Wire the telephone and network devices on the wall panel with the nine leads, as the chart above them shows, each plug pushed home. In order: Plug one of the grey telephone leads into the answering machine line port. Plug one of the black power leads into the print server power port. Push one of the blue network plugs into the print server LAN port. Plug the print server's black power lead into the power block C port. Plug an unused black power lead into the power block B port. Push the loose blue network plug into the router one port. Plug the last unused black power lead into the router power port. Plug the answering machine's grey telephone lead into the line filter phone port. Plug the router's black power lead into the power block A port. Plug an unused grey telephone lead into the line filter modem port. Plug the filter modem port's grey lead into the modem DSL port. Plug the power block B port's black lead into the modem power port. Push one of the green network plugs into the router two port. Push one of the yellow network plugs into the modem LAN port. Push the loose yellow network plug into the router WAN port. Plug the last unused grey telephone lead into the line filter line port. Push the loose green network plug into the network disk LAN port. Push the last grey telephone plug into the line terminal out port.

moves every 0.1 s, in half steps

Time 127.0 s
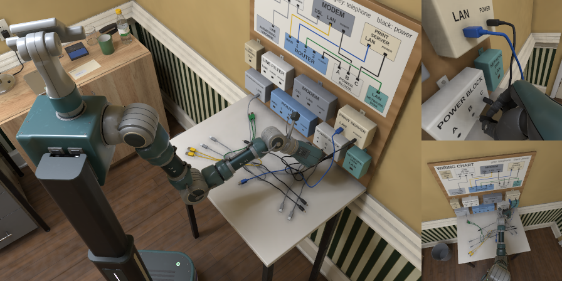C550 R579784471549572550572500430000t516537624i516558625m506545562r490543556l478542551e463771432

hold
hold
hold
R498498499
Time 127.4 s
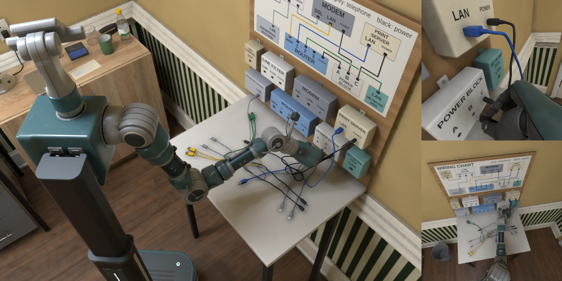C550 R579785471548572550572500431000t516537624i516558626m506545562r490543556l478542551e463771433

hold
hold
hold
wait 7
R496498500501510498500
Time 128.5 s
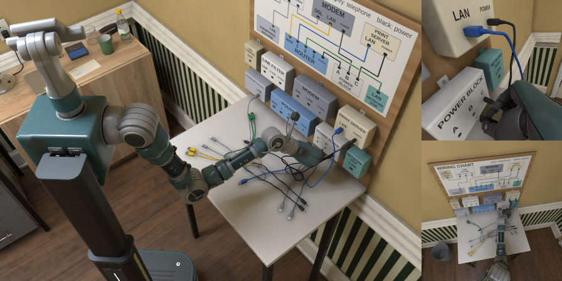C550 R579785471549572550572500430000t516537624i516558626m506545562r490543556l478542551e463771433

R495498502501520498500
R495498506501526498500
R497498505501524498500
R498498504501514498500t500511496i502489496
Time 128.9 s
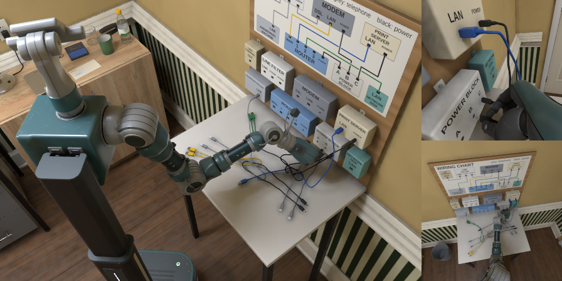C550 R579784472557571542559500419000t516537624i516558626m506545562r490543556l478542551e461771442

R502498501500506500500t500510497i502490497
R504498500
R504498502
R503498504
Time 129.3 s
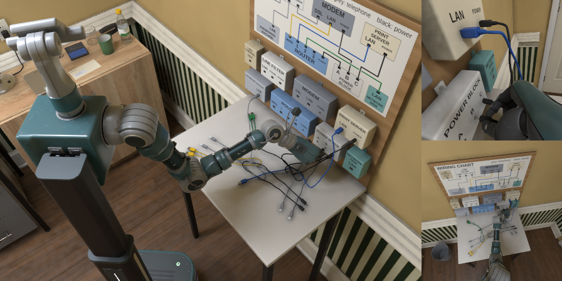C550 R580784473558571541558500419000t516537624i516558626m506545562r490543556l478542551e462771444

hold
R501498503t500511497i501488496
Rt501513496i502486495
Rt501515495i502484494
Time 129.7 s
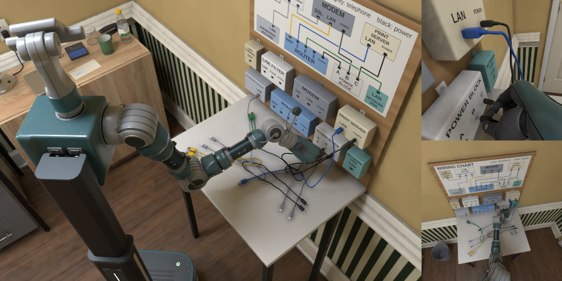C550 R580784473558571541558500419000t515537624i516558626m506545562r490543556l478542551e462771444

Rt502517494i503482493
R498500499501500498500t503520492i504479491
R496502498507500490500t503521491i504478490
R495504497514500480500
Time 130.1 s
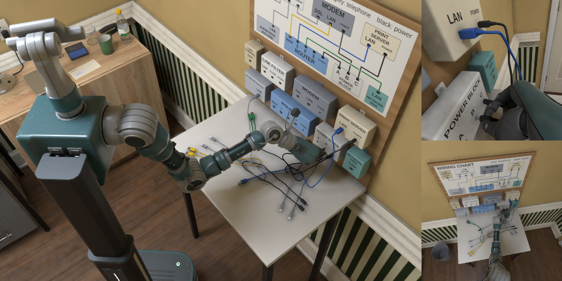C550 R580784473559569542558500418000t516538624i519558626m506545562r490543556l478542551e461771443

R494504499518498475500
R496504500516498475500
R496502500510500483500
hold
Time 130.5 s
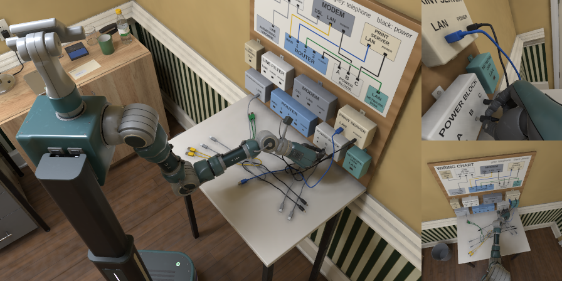C550 R580785473569554548558499418000t516538624i519558626m506545562r490543556l478542551e455773442

hold
R496494505503510499500t502524490i501475488e502496519
R493492510503520499500t503527488i502471486
R495494511500516500500t504528487i503471485
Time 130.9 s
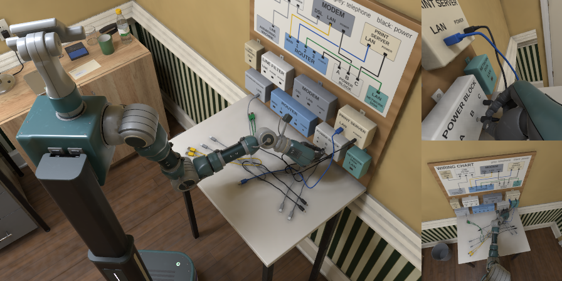C550 R580784474573553543551500414000t514539624i517558626m506545562r490543556l478542551e454772446

Rt504528487
hold
hold
hold
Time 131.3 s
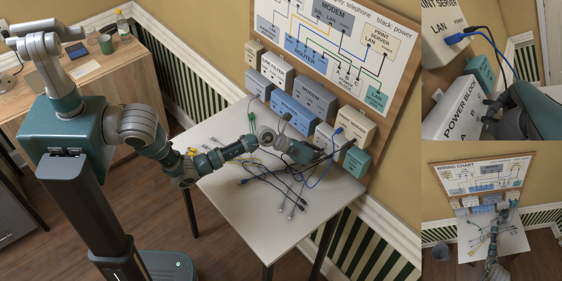C550 R580785474573554542550500413000t514539624i516558625m506545562r490543556l478542551e454772448

R504494506
R507492508
hold
hold
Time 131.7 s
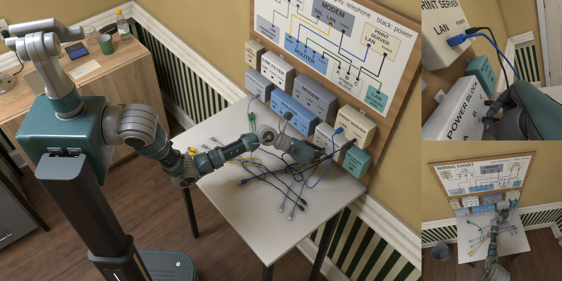C550 R580784474573554541549500413000t513539624i516558625m506545562r490543556l478542551e455772449

hold
R505498509
R507498512
R507498512
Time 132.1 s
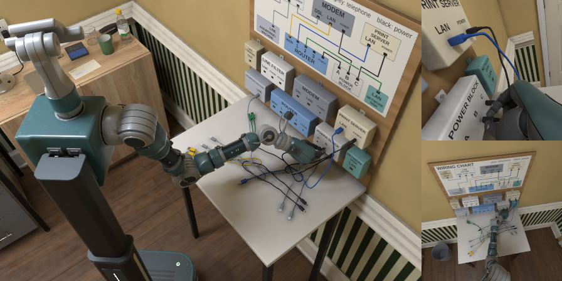C550 R581784474573554541549500413000t512539624i516558625m506545562r490543556l478542551e455771449

Rt508527487i506471486
hold
hold
R506498511
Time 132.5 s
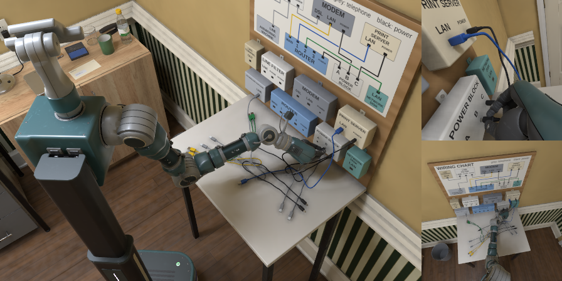C550 R581784475573554541549500413000t512539623i516558626m506545562r490543556l478542551e456771449

R507500514
hold
hold
hold
R507500514t510532484i508465481
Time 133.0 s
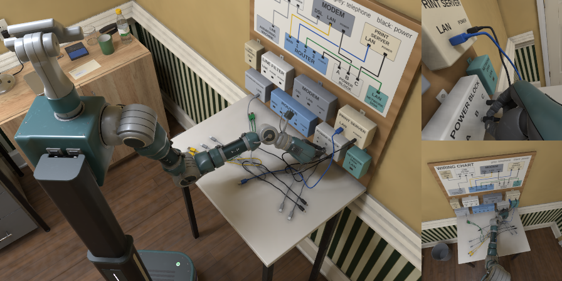C550 R581784475574554541549500413000t512540623i516559626m506545562r490543556l478542551e456771450

R508500515t510533483i508464480
Rt510533482i508464479
R508502515i508464480
hold
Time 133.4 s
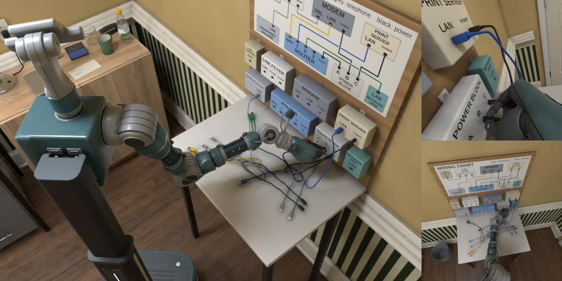C550 R582784475574554541549499413000t512540623i516559626m506545562r490543556l478542551e457771450

R501500512
R502500510
R498500504
R493500497
R492500494
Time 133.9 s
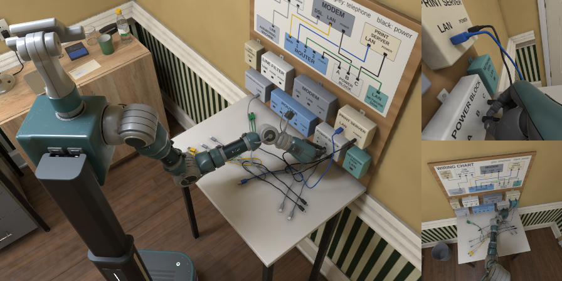C550 R582784475573554542550500413000t513540623i516558626m506545562r490543556l478542551e456771450

hold
R492498498
hold
hold
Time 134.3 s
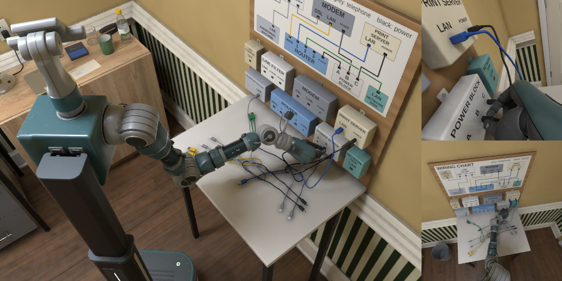C550 R582784475573553542550499413000t514539623i516558626m506545562r490543556l478542551e455771449

Rt507526488i506472486
Rt502509497i502490497
Rt500499500i500501500
Rt499499500i500501500
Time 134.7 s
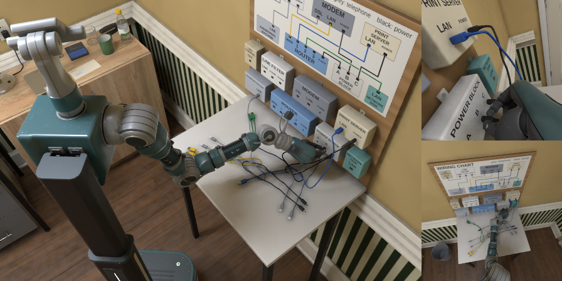C550 R581784475573553542550500413000t514538624i516561626m506545562r490543556l478542551e455771449

R495498496t499498500i499501500
Ri500501499
Rt500493500i499504499m500500502r500499501l500499501
Ri500505499m500497504r500500503l500500503
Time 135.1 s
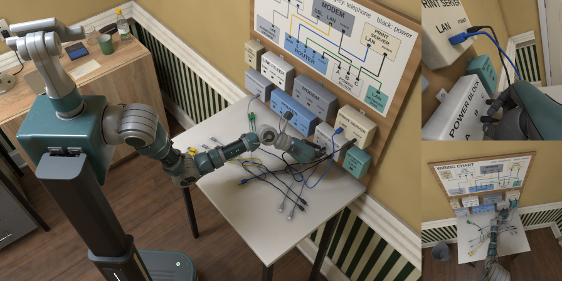C550 R581784475573554542550500413003t514535624i515562625m506545562r490543556l478542551e455772449

Rt501495500i499503500m500500505r500499504l500499504
Ri500499500m500498506r500497504l501497504
R495496496i500498500m500500507r500498506l501498505
R481490489
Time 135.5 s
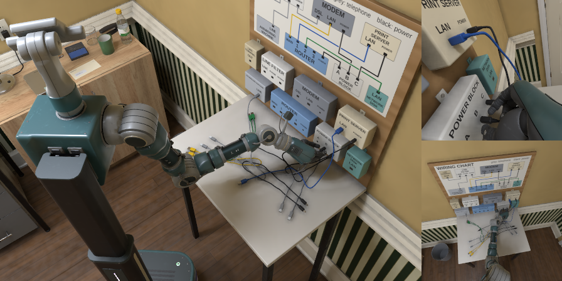C550 R581784474573554542550500413008t515531624i515564625m507542571r490540563l479539557e455772449

R466482479500498500500m500501504
R453466469500490500500r500500502l500500502
R451448464500482500500t501498500i500501500m500501502e475516431
R462432469499472502500e498510411
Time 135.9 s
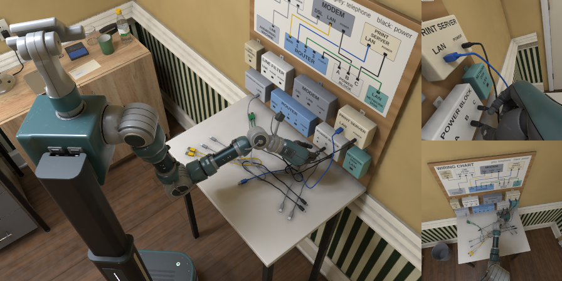C550 R571776469569554548557500418009t515530624i515564625m507543574r490540566l478539560e449774441

R477422478499464502500e525500401
R491420487499460502500
R495424491497458501500
R498428495497458501500
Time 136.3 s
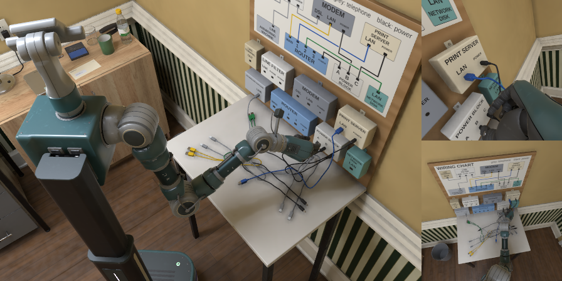C550 R569762467555555562575500434011t515529624i515565625m507544574r490540566l478539560e455773421

R497432496497460501500
R495434497499460502500
R487440499497460501500
R478444499497460501500e543454423
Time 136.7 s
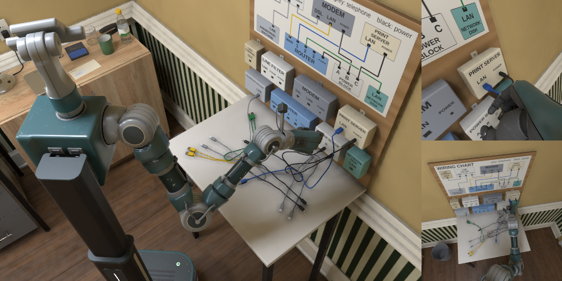C550 R567748467532558575592499461011t515528624i515565625m507544574r490540566l478539560e466766405

R471450500497460501500
R465458499497460501500
R461468499497460501500
R457476502497460501500
